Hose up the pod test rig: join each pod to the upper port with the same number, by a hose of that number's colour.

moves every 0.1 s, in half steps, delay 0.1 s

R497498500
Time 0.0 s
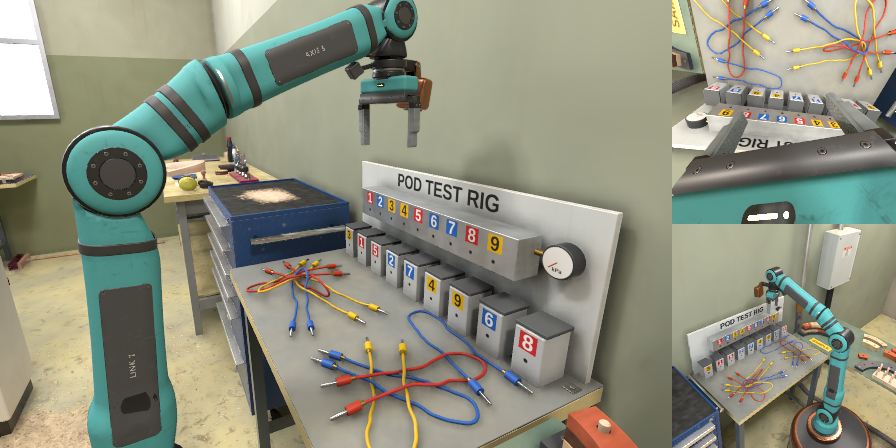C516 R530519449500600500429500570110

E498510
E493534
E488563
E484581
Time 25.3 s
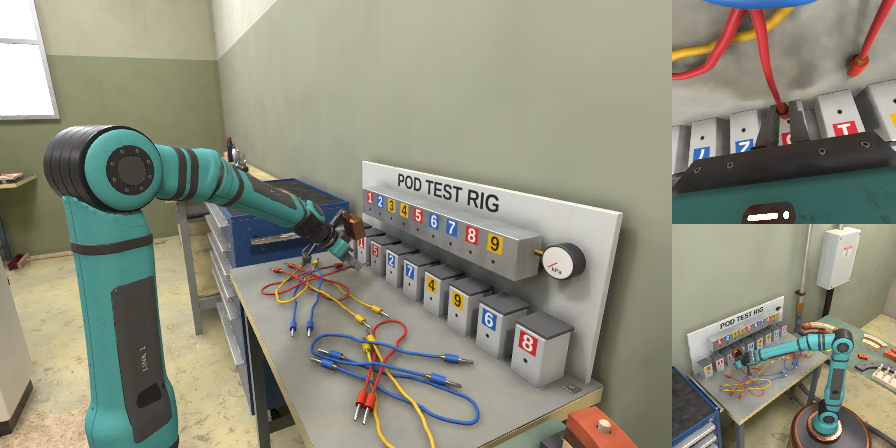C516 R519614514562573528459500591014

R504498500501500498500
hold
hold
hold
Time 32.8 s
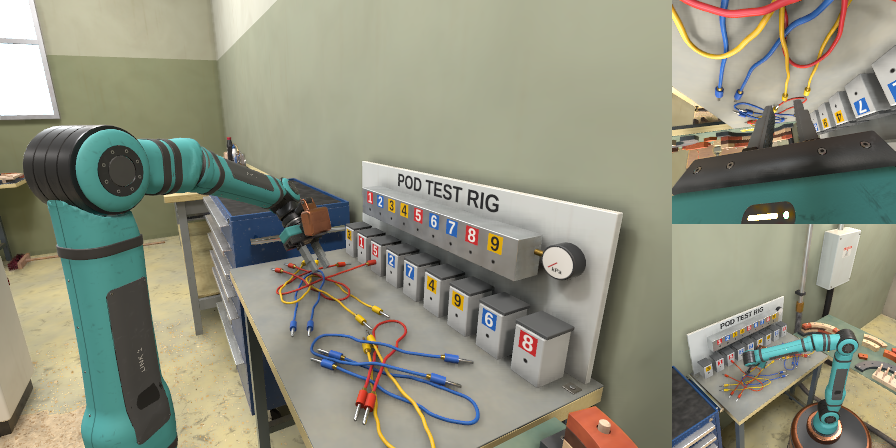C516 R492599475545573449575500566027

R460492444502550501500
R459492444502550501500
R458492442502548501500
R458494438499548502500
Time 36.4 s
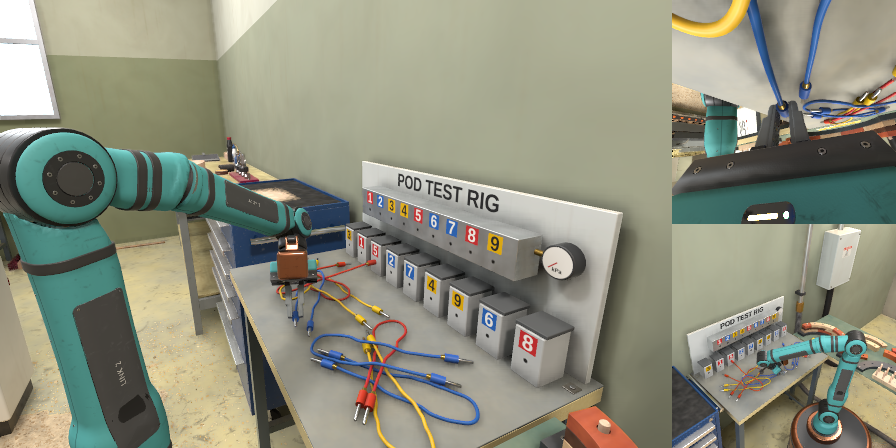C516 R478613444508576435599500513014

R537440512500452500500
R540444515500452498500
R543448517501452498500
R546450520501450498500
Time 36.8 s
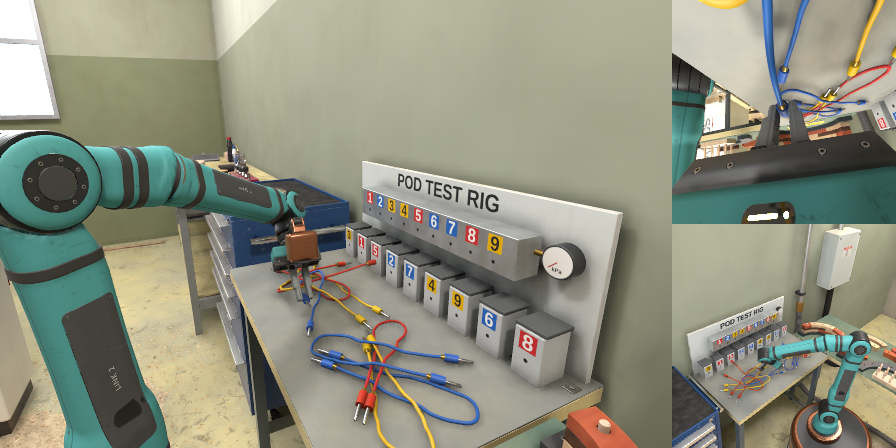C516 R485604446525576440592501539014

R548452525501450498500
R549456527501450498500
R551462531500452500500
R552468534500452500500
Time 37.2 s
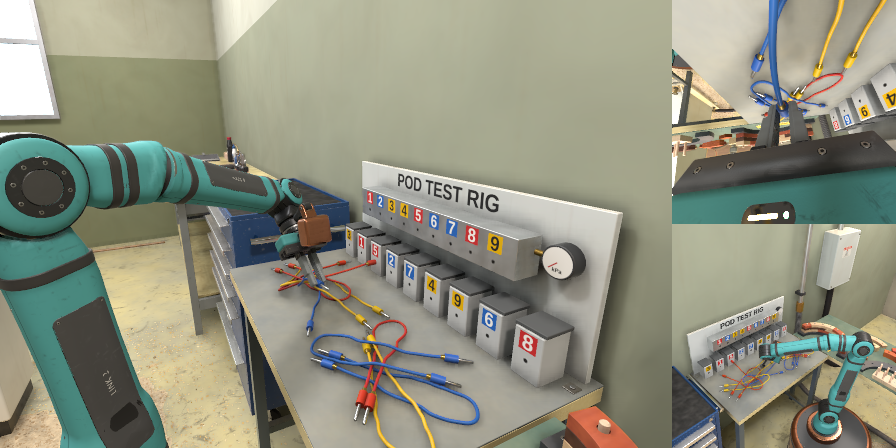C516 R493596450541576449577500563014

R553470536501452498500
R551476540501450499500
R549482542502450499500
R549490546502450499500
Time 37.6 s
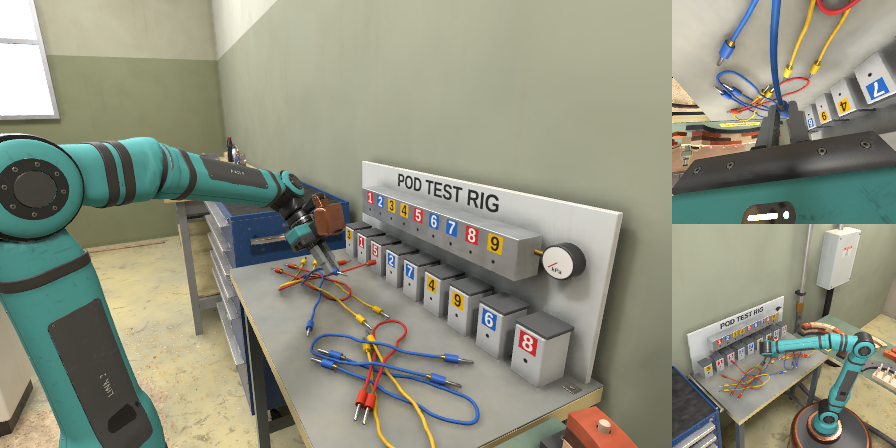C516 R502592457553576463557501582014

R548498550502452499500
R544506551502452499500
R542514553502450499500
R537520552502450499500
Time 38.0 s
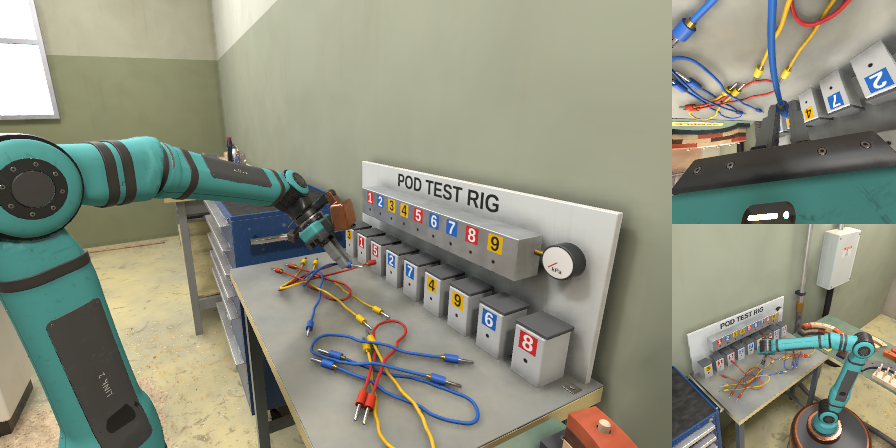C516 R510592465562576479532501595014

R534526552502450499500
R530532553502452500500
R530536552502452500500
R528538552502452500500
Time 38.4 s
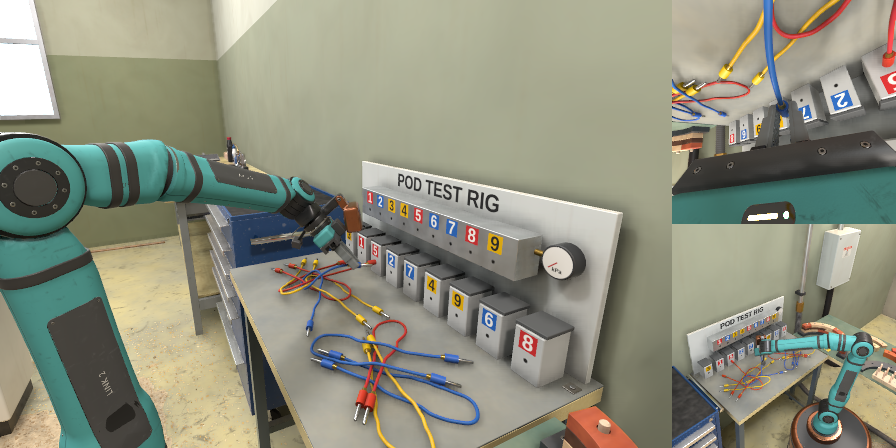C516 R516597474565576497504501600014

R526540552502450500500
R525542550502450500500
R526542548502452500500
R530544549502460500500
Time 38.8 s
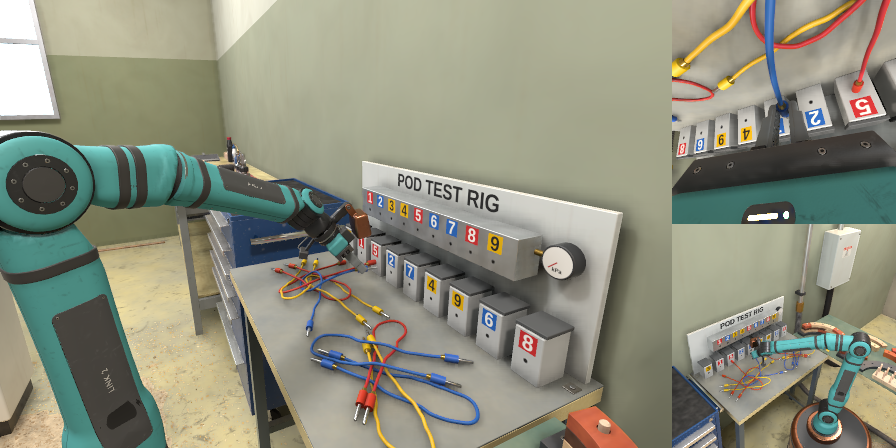C516 R520603483564576515476501597014

R536546550502468501500
R538544547
R538536539502490501500
R526522525
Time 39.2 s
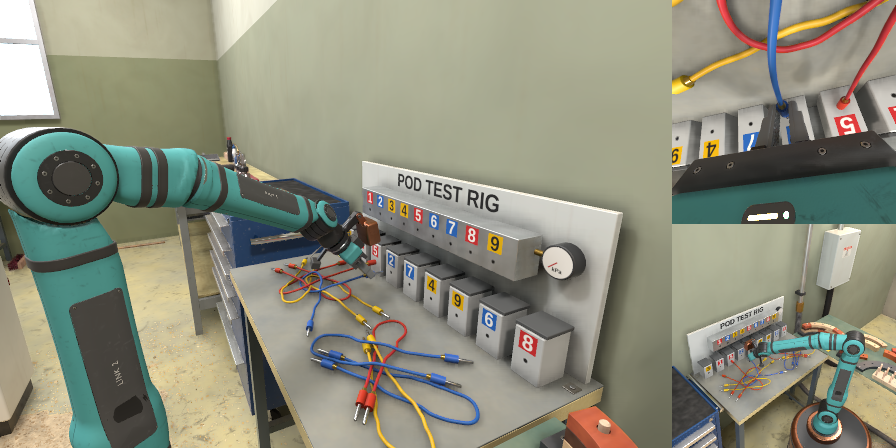C516 R526611491560576526460500592014

hold
R504500502500500500500
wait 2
R498498499
hold
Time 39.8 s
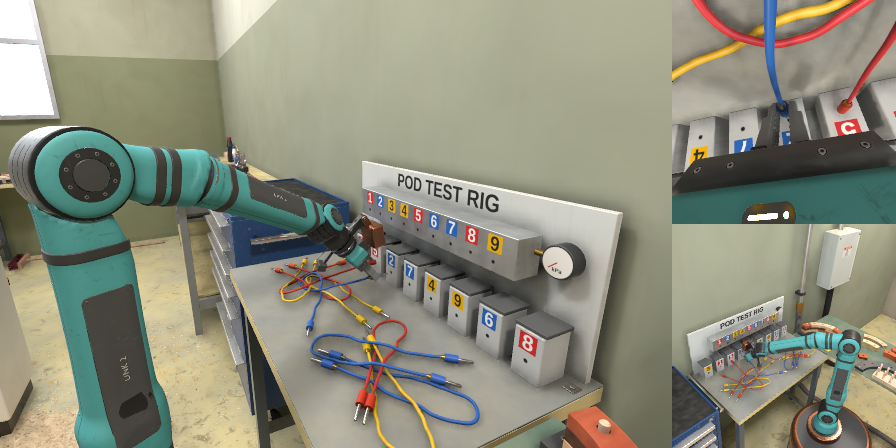C516 R529613494559576527459500591014

hold
hold
R496496498
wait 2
R498498499
hold
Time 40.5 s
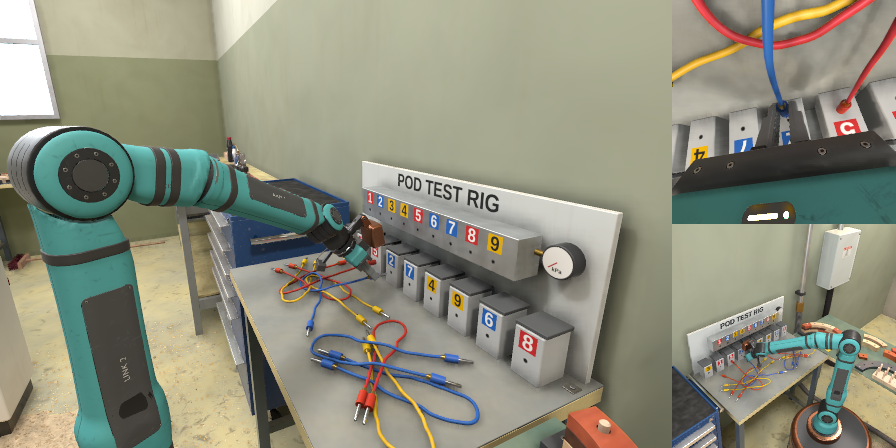C516 R529613494559576527459500591014

hold
R507498503
R515498505500498500500
R521498507
R521498507
R522498510501500498500
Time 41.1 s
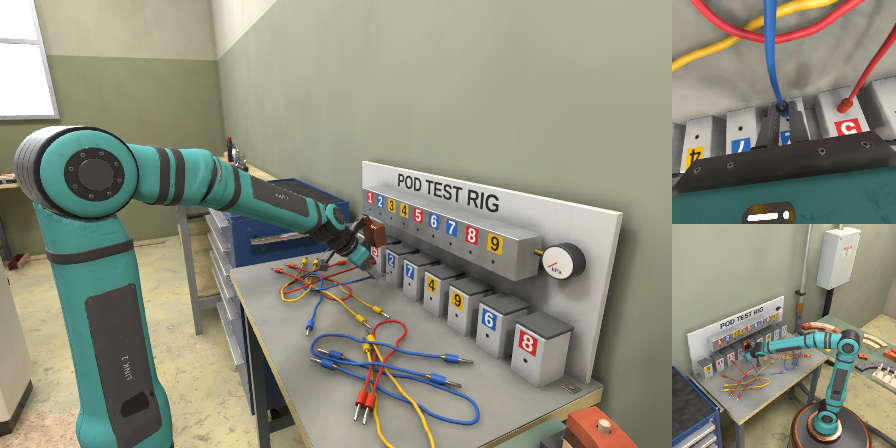C516 R530613494559576527458500591014

R525498512
R527498513502500496500
R529498513502500496500
R529498513
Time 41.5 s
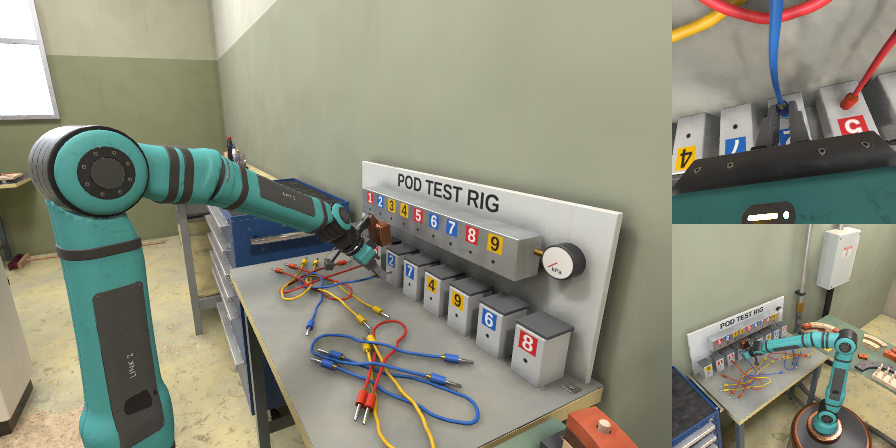C516 R535613496560576527458500591014

R533498515503500495500
R533498515
R536498517
R536498517
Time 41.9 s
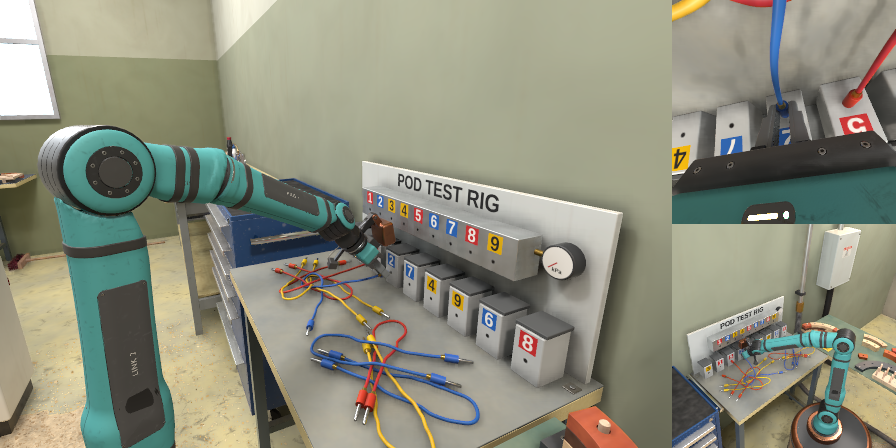C516 R537613497559576527459500591014

R531500514506498492500
hold
hold
R511498505502500496500
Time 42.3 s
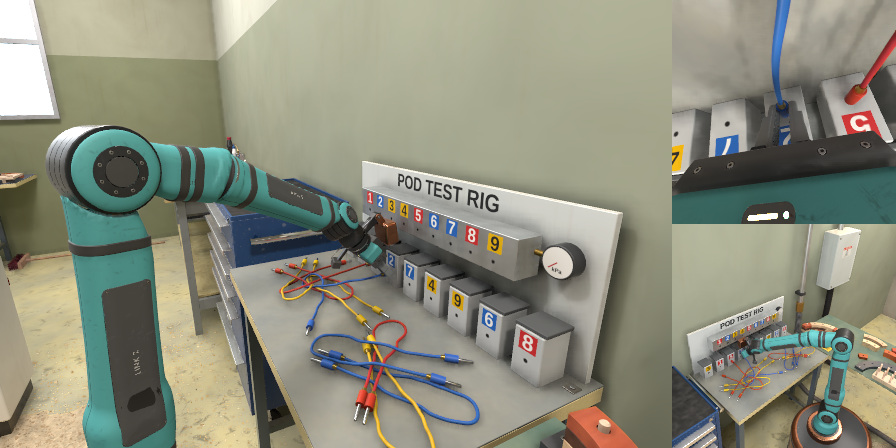C516 R539613498559576527458500591014

R504498502501500498500
R498496499500500500500
R495496498499500502500
R495496496
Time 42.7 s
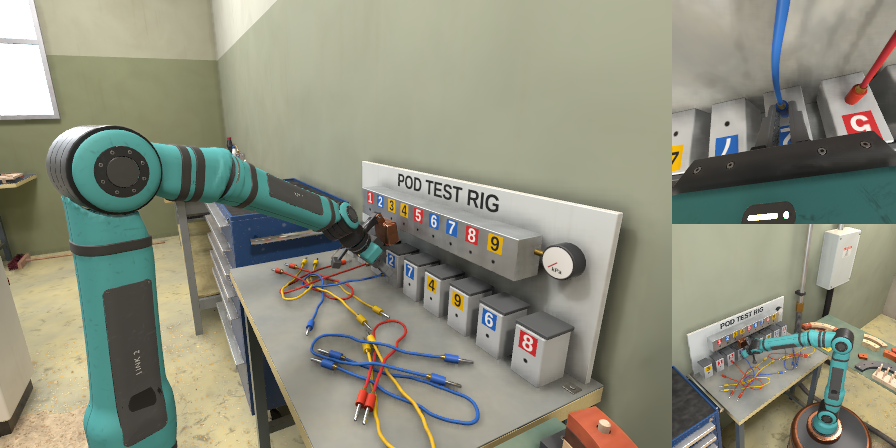C516 R539613498559576527458500591014

R495496496
hold
hold
R498496499
hold
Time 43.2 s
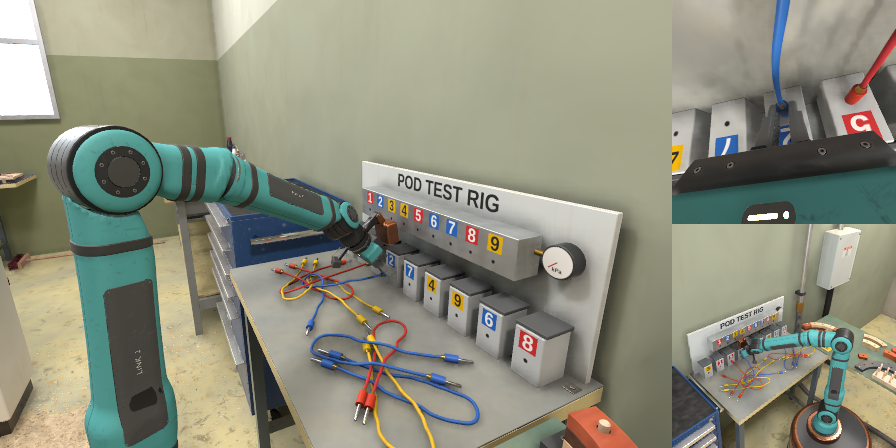C516 R539613498559576527458500591014

hold
R496496498
R498498499
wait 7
R498498499500500500513
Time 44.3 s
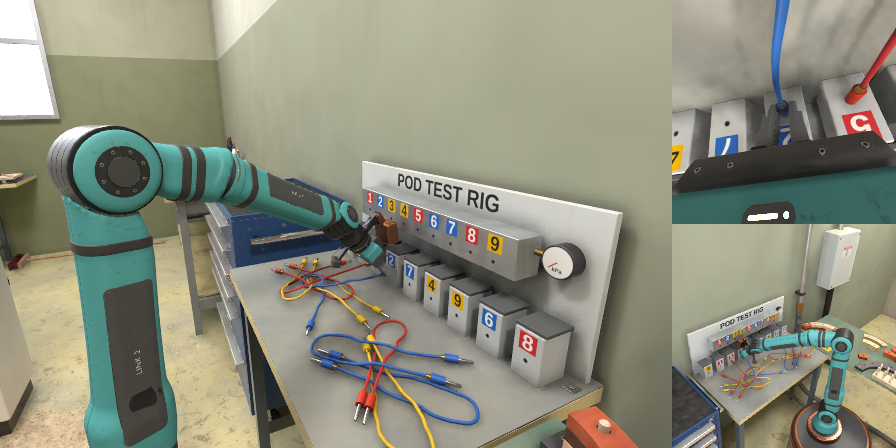C516 R539613498559576527458500591014

hold
hold
hold
R497494497
R483476488
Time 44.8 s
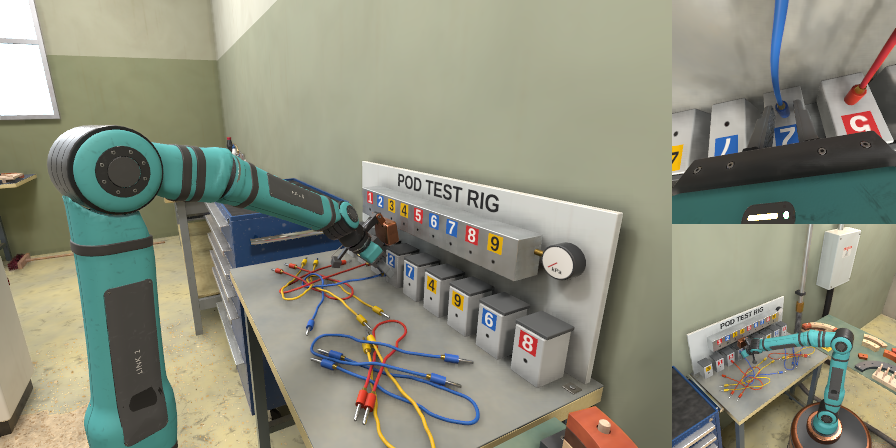C516 R539613498559576527458500591027

R468456479
R459446470502512501500
R463450466502526501500
R470462465500538500500
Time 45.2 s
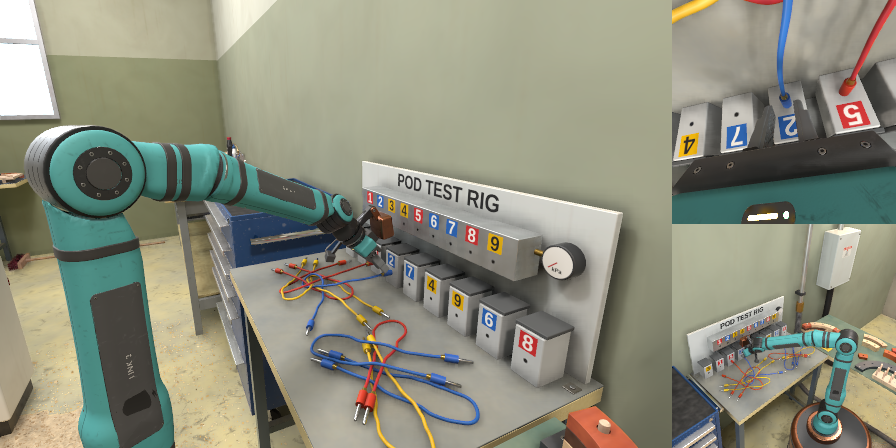C516 R534607495560576525461500592027

R477472465500544500500
R480476464499546502500
R480480464500548502500
R483482462498548502500
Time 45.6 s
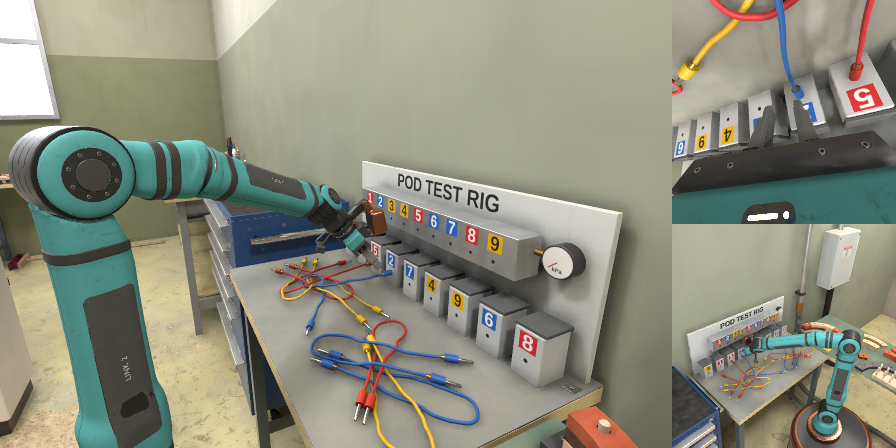C516 R530602489563577510485499599027

R482484464498548500500
R482486463498546500500
R481488462500546500500
R480490462500546502500
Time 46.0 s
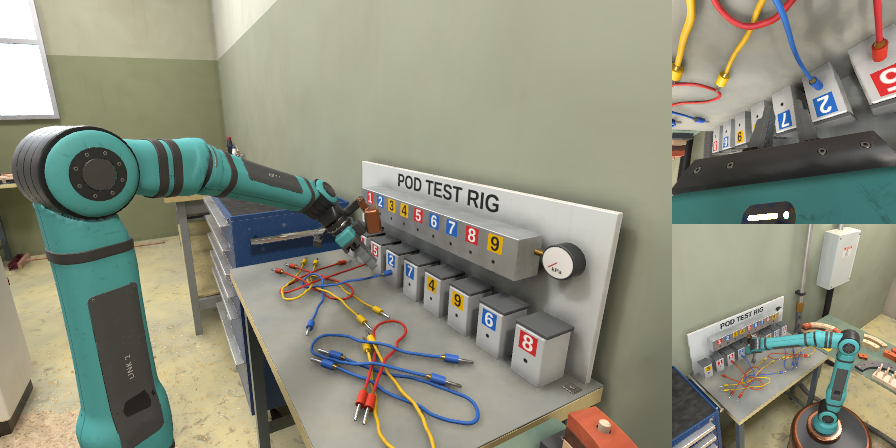C516 R527600483563577492512500599027

R482490462500548502500
R481490461500548502500
R482492461500548500500
R480494458498548501500
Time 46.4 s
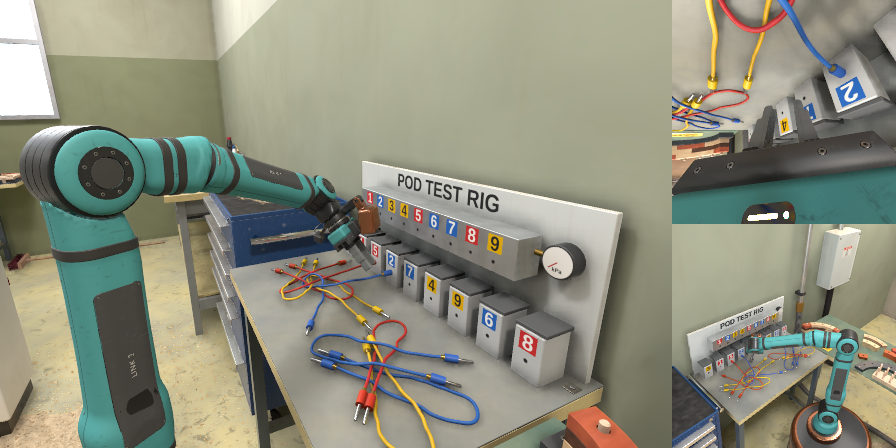C516 R524599477558578476538499592027

R479496459498548501500
R478502460498548501500
R479510464500544500500
R485512474500532500500
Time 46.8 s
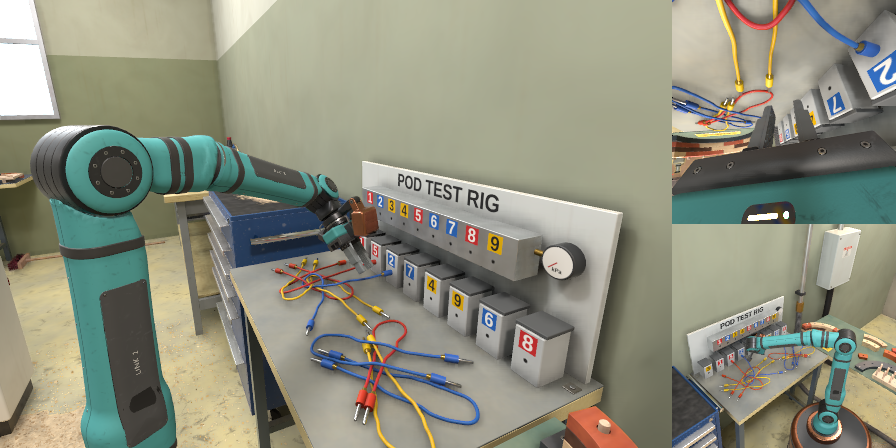C516 R521599471550578461562500578027

hold
R496502493
hold
hold
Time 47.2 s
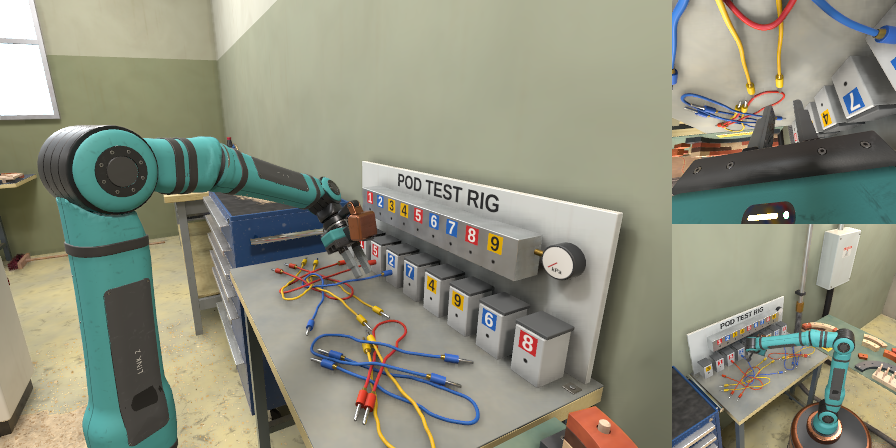C516 R520600468545578456570500571027

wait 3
R501498499
R501498499501502501500
hold
hold
R499498499500500500500
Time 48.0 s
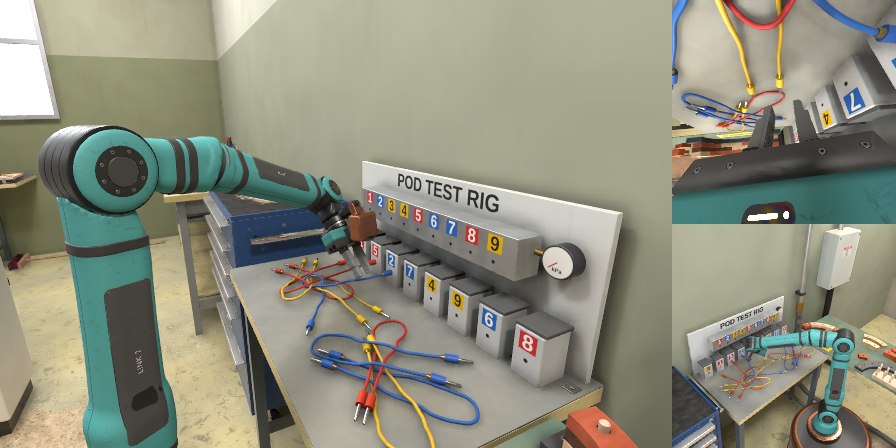C516 R520600468544578456571500571027

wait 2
R516514479500506500500
R531532460500514500500
R541554447499524499500
R537564449499528499500
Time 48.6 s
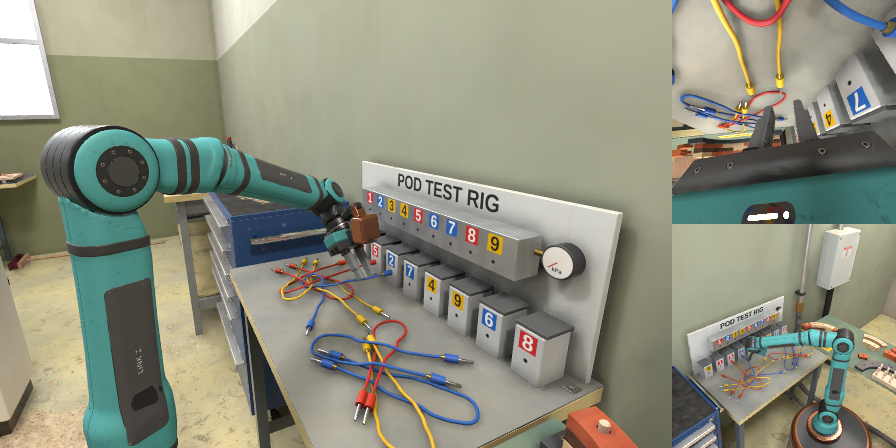C516 R522602466543578455573500569027

R526566461498524499500
R514562476498518499500
R507552488
R502542494
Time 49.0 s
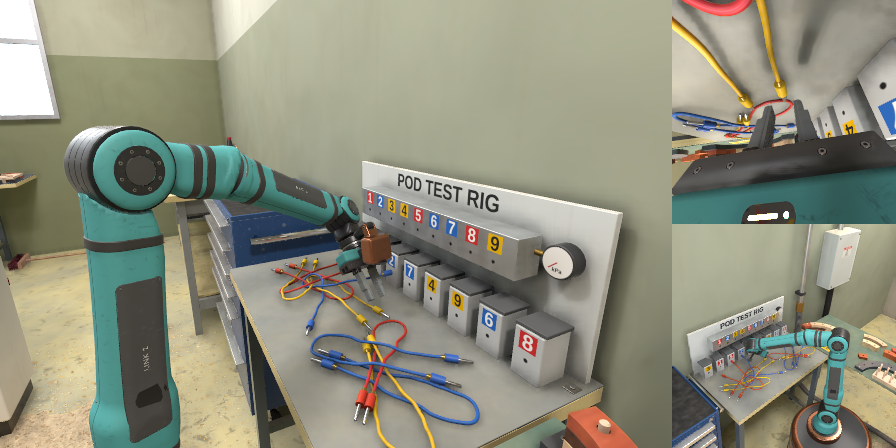C516 R527614459537577448582500558027

R501532496
R499524497
hold
R500506500
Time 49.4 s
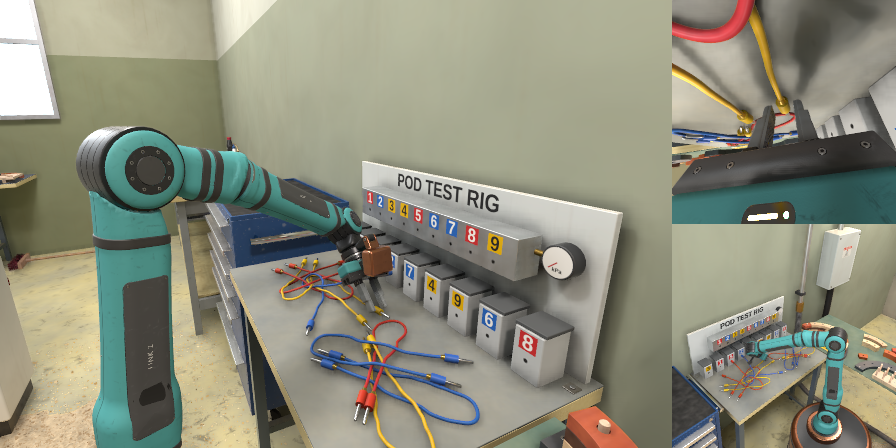C516 R528620458536577447583500556027

hold
R498498499500500500473
hold
hold
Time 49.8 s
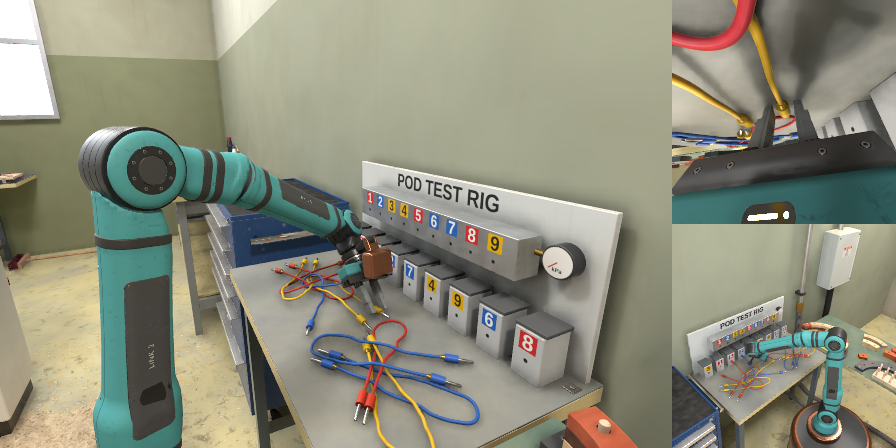C516 R528621458536577447583500556023

hold
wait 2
R500476500500492500500
R499454504500484500500
R499438509500472500500
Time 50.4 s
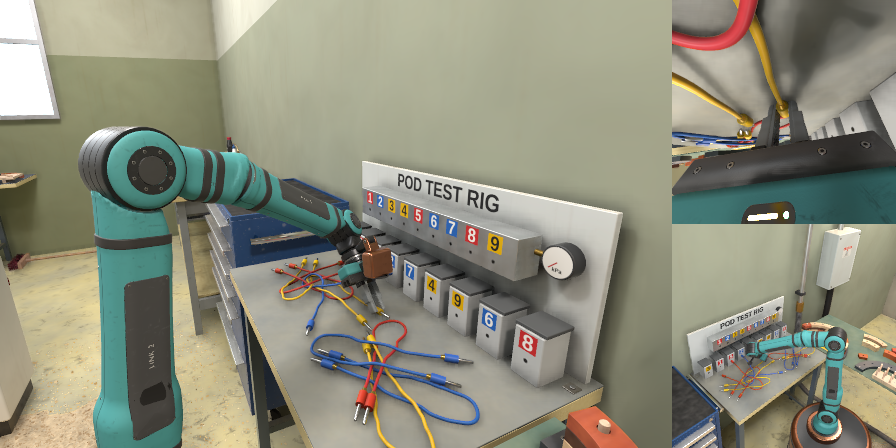C516 R528621458536577448582500557014

R498436513500462500500
R498438516500456500500
R495438517501454499500
R496440518501452499500
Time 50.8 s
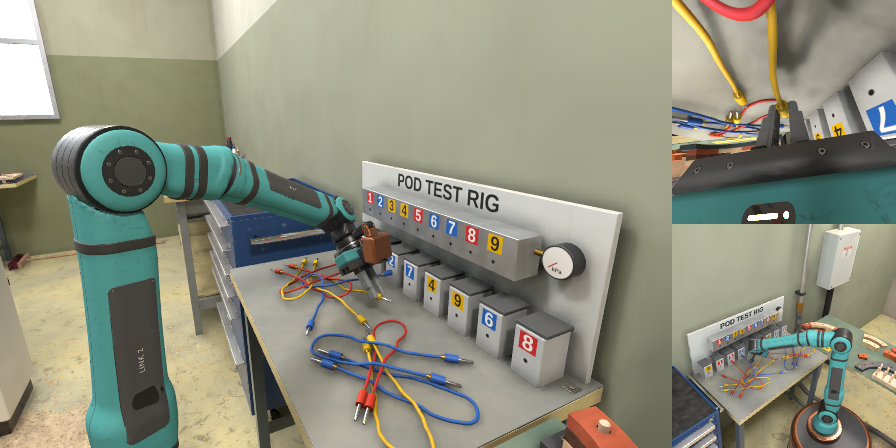C516 R528611461545577455570501572014

R494440521502452499500
R496440521500452500500
R495440522500454500500
R494440522499454498500
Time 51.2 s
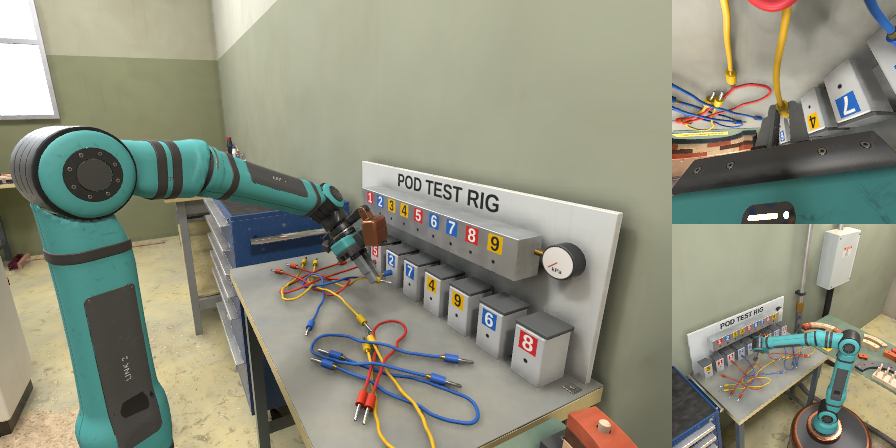C516 R527601464556577469548500588014

R493442523501452497500
R495442526502452499500
R496442528502452499500
R499444531500454500500
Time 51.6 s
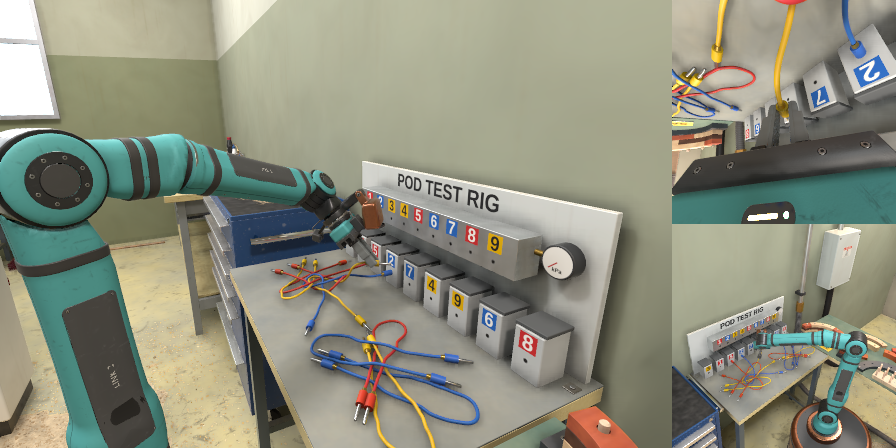C516 R526591468563577485522501597014

R501446534500454500500
R506450538500454500500
R509452542502452500500
R514460545502452498500
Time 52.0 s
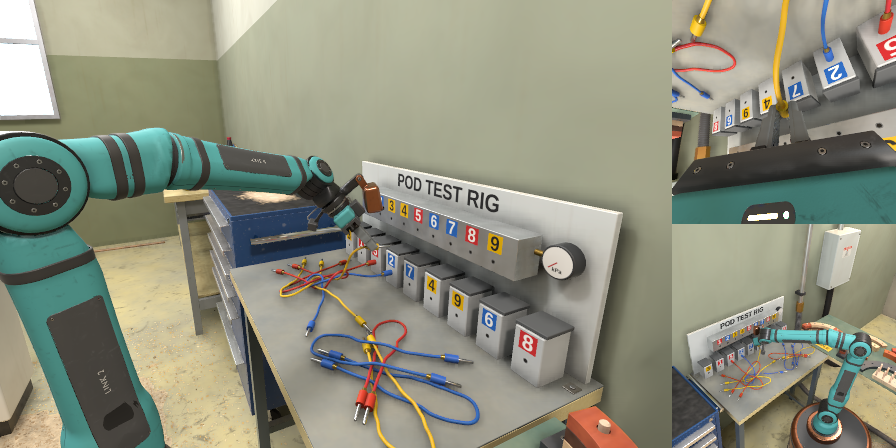C516 R527583474564577502496501600014

R519464548502452498500
R526472547502456498500
R531478549500460500500
R538486546500472500500
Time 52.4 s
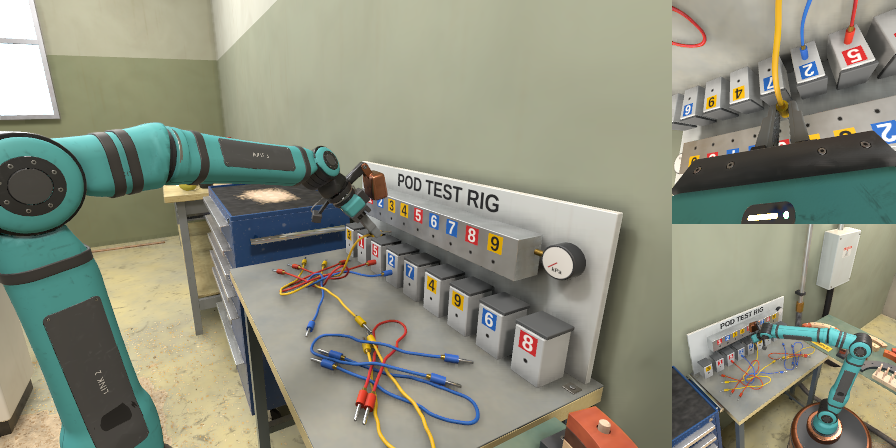C516 R530577482562576520469501595014

R539494539
R528498525
hold
R504496502
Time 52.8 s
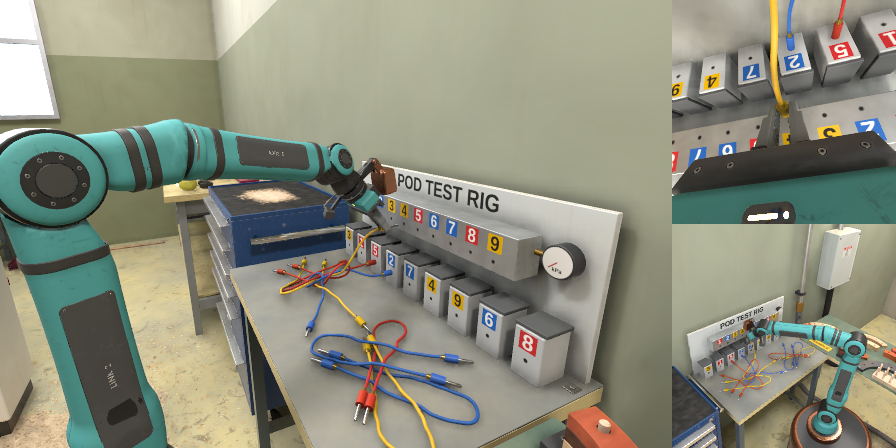C516 R536576489559576527458501591014

hold
hold
R505498503501500503500
R513498506
